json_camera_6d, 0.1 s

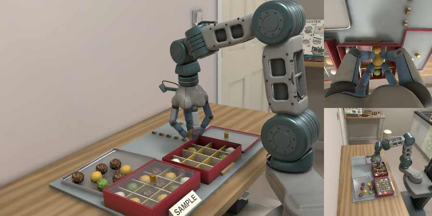R 95 74 1126, 10 92 39, 98 -16 13, 28, tips 0 -24 157, 23 0 157, 0 23 157, -23 0 157. Base. Camera 520, -5 -95 -30
{"arm": {"position": [0.095, 0.074, 1.126], "rotation": [-0.178, -0.368, 0.912, 0.979, -0.161, 0.126], "gripper": 0.028, "thumb": [0.000, -0.024, 0.157], "index": [0.023, 0.000, 0.157], "middle": [0.000, 0.023, 0.157], "ring": [-0.023, 0.000, 0.157]}, "base": [0.000, 0.000, 0.000]}

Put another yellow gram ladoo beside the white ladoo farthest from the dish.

{"arm": {"position": [0.143, 0.071, 1.137], "rotation": [-0.153, -0.368, 0.917, 0.982, -0.161, 0.099], "gripper": 0.013, "thumb": [0.000, -0.018, 0.155], "index": [0.015, 0.000, 0.154], "middle": [0.000, 0.014, 0.153], "ring": [-0.015, 0.000, 0.154]}, "base": [0.000, 0.000, 0.000]}
